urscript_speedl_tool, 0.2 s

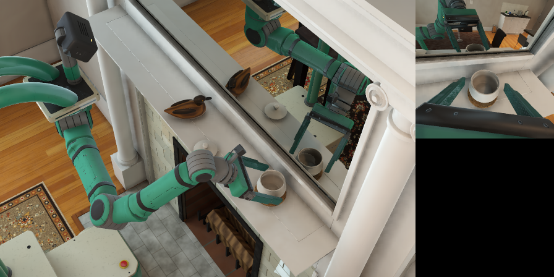R 188 1367 907, 76 62 20, 25 0 -97, 114. Camera 1421, 0 78 62, 100 0 0

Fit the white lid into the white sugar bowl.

speedl(in_tool([0.024, -0.053, -0.210, -0.04, 0.02, 0.03]), a=5)
rq_move(27)
